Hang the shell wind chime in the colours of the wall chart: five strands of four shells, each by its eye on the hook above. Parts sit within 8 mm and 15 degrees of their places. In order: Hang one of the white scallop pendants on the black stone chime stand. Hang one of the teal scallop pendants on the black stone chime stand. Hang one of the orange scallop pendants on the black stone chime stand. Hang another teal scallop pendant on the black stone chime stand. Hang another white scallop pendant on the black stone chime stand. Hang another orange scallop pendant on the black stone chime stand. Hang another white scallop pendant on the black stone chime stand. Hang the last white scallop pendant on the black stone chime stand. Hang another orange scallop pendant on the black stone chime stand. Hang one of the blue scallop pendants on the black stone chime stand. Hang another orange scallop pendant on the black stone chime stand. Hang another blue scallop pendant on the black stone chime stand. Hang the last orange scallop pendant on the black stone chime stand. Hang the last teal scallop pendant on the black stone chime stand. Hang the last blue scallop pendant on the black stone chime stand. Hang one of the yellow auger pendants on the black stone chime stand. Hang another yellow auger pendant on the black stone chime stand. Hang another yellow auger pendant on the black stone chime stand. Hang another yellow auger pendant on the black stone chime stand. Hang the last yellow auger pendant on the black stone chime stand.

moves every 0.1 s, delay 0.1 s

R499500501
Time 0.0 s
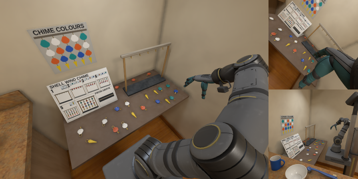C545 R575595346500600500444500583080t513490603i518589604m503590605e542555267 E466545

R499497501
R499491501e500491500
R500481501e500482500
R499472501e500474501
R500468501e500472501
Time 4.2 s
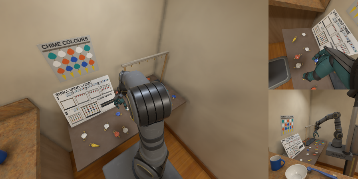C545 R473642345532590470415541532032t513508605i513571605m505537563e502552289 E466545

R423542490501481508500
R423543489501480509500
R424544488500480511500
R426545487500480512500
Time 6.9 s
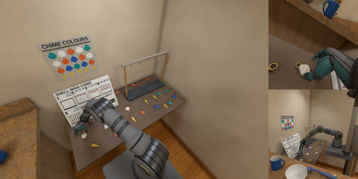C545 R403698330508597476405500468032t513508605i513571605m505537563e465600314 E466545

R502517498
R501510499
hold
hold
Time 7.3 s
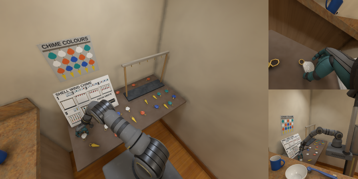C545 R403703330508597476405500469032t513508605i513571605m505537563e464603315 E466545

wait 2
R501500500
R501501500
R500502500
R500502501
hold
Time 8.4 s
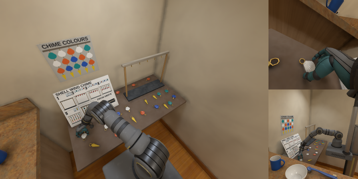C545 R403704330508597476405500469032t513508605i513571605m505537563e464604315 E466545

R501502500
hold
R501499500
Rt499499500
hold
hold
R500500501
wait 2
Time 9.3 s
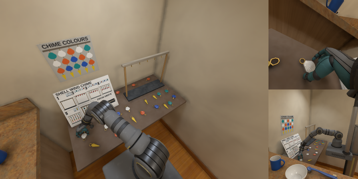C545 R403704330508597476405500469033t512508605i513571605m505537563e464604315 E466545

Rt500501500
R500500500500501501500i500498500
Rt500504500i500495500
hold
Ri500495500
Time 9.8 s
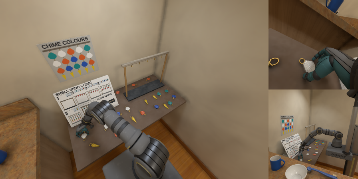C545 R403704330508597476405500469031t513508605i513568605m505537563e464604315 E466545

Rt500504500i500495500
Rt500504500i500495500
Rt500504500i500495500
Rt500505500i500495500
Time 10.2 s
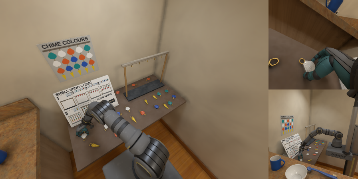C545 R403704330508597476405500469027t513510605i513562605m505537563e464604315 E466545

Ri499498500
Rt500503499i500497499m500500499
Rt499504499m500500498
Rt500505499i501495499m500500497
hold
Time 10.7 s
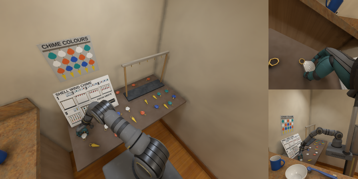C545 R403704330508597476405500469024t513511604i513560605m505537560e464604315 E466545

R501499500m500500497
hold
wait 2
R500488502
R502475504500501500500
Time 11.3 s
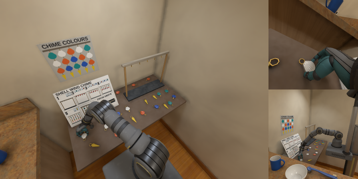C545 R403704329507597476405500469024t513511604i513560605m505537558e465604315 E466545

R509457510498507499500
R519445515497514498500
R530438521495523497500
R539436524494530497500
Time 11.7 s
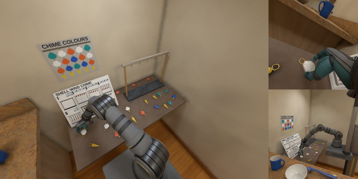C545 R406690333506596473402500479024t513511604i513560605m505537558e467594315 E466545

R545438526493536497500e536439484
R549440527492538497500e538444479
R552442528492540498500e538450475
R553445529493540498500
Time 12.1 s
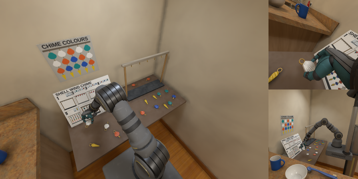C545 R420670341496594466402503519024t513511604i513560605m505537558e479573311 E466545

R555447529493540499500
R555449530494541499500
R556451530494541500500
R556453531495541500500
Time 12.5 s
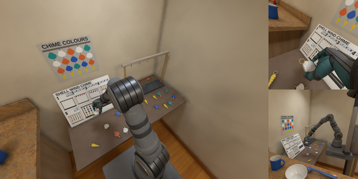C545 R438652351480591464421507561024t513511604i513560605m505537558e492559301 E466545

R556456531496541501500
R555459532497541502500
R553463533498540503500
R552466533499540503500
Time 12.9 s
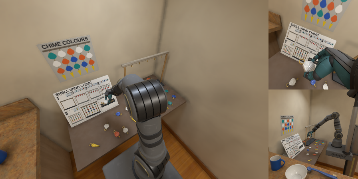C545 R456637361463589474458509590024t513511604i513560605m505537558e505552290 E466545

R550469534500539503500
R548472534501538504500
R546476535502537505500
R545479536504536506500
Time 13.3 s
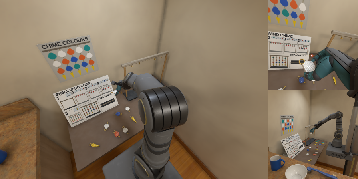C545 R472627373452587493501509600024t513511604i513560605m505537558e513550283 E466545

R544482538505535507500
R544484541507535508500
R545487545509535510500
R546490550512534512500
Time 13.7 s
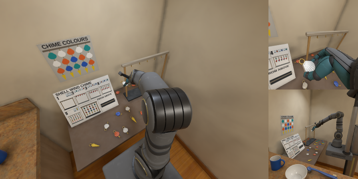C545 R486621386446582519540505592024t513511604i513560605m505537558e515550282 E466545

R546494554515532514500
R547499559518530515500
R547504563521527516500
R545508565522525517500
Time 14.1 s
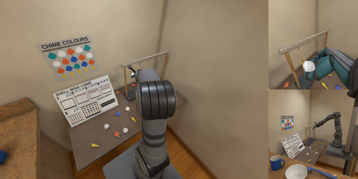C545 R501618405447568551570501572024t513511604i513560605m505537558e511551290 E466545

R538512564522521517500e505526559
R530514560521517515500e505531558
R521514550517512512500e505531549
R513512538513508508500
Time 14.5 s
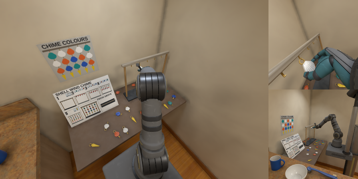C545 R514621427452542576584500553024t513511604i513560605m505537558e511559309 E466545

R506508523
hold
hold
R500501501
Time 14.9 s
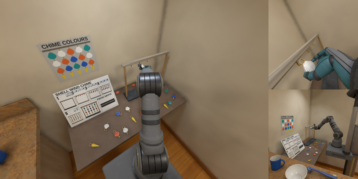C545 R516623434453533582587500549024t513511604i513560605m505537558e512565318 E466545

hold
hold
R499502502501500501500
R498504504
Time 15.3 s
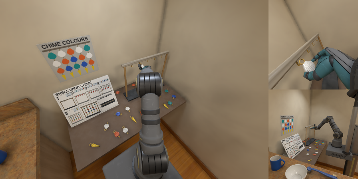C545 R516623435454533582587500549024t513511604i513560605m505537558e512566318 E466545

R497505506
R496505507500500501500
R495505507
R495506507
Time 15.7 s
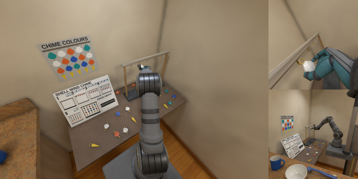C545 R515625437453532582587501549024t513511604i513560605m505537558e511568320 E466545

R496508507
R497510506
R497510507501501501500
R495509508502500501500
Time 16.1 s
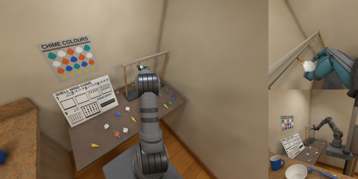C545 R514628439453532582587501549024t513511604i513560605m505537558e511570323 E466545

R494507509503500502500
R494506509503500502500
R495504509503500502500
R496503508503500501500
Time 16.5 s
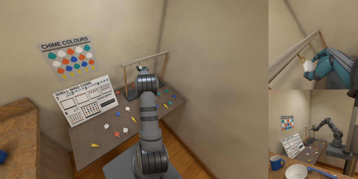C545 R512630442453528584587502549024t513511604i513560605m505537558e510574326 E466545

R497502505
hold
hold
hold
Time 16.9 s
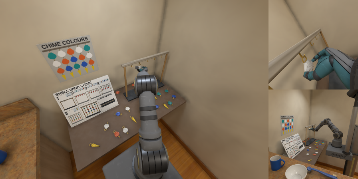C545 R511630443452526584587501549024t513512604i513560605m505537558e510575327 E466545

hold
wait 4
R499501500t500502500i500498500
Rt499500500i500499500
Rt500499500i500501500
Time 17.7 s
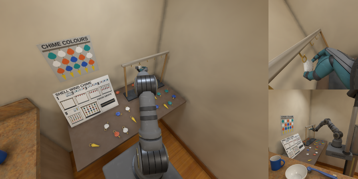C545 R511630443452526584587501549024t514511604i513560605m505537558e510575327 E466545

Rt500498500i500502500
Rt500498500i500503500
Rt500497500i500503500
Rt500496500i500508500m500500502
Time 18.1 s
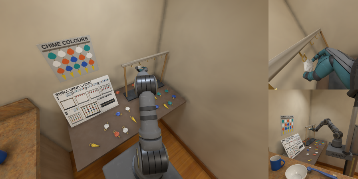C545 R511631443452526584587501549028t514509604i513563605m505537558e510575327 E466545

Rt500498500m500500503
Rt499500500m500500503
Rm500500503
R502498496
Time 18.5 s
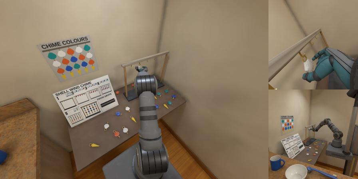C545 R511631443452526584587501549033t513507604i513570605m505537561e510575327 E466545

R504497488499500500500
R504498475497497497500
R501504463492493492500
R494513455488487485500
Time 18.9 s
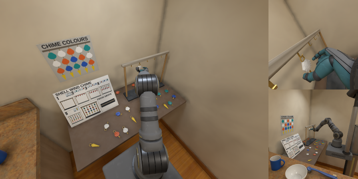C545 R512631436451530582586500551033t513508604i513570605m505537562e511570323 E466545

R484523450483481478500
R475532449482475472500t500507500i500494500
R469538451482471469500t500512500i500489500
R464543453485469468500t500504500i500497500
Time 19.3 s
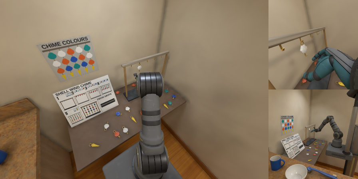C545 R505641419447559561569489572025t513513604i513565605m505537562e512563316 E466545

R461545456488468469500t500504500i500497500m500500498
R458546458492466469500t500502500i500496500m500500501
R457546460495465470500t500503500m500500501
R458545462498465472500t500504500m500500501
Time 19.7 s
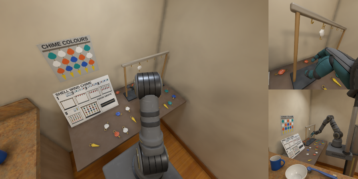C545 R494655406453580537537480591019t513516604i513561605m505536562e510563315 E466545

R461543465500467475500t500502500i500497500
R466537470502472480500t500504499i500496499m500500498
R474528477503478485500t500499500i500499500m500500499
R483518484502485490500t500501500i499501500m500500501
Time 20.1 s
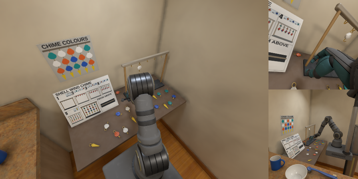C545 R481669394467592522495475597014t513520604i513557605m505536562e504566318 E466545

R492510492m500500501
R496504497
hold
R500500500500500500500
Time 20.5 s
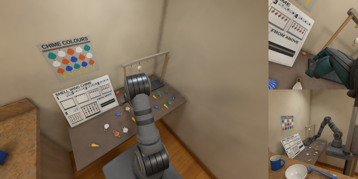C545 R478673390471594521484474595014t513520604i513558605m505536562e501568319 E466545

hold
hold
B502495500
B505485500
B509474500
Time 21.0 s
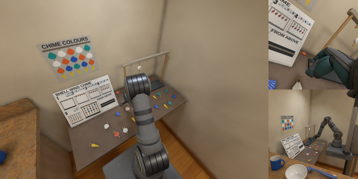C545 R479673391472594521484474595014t513520604i513558605m505536562e502568319 E466545

B512464500
R501500502 B515454500
B517446500
B520440500
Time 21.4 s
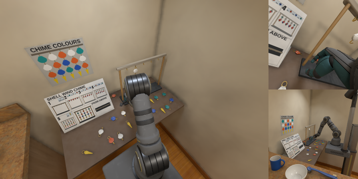C545 R486672393472594521485474595014t513520604i513558605m505536562e507567319 E466545

B521436501
B522433501
B522432500
B522434500
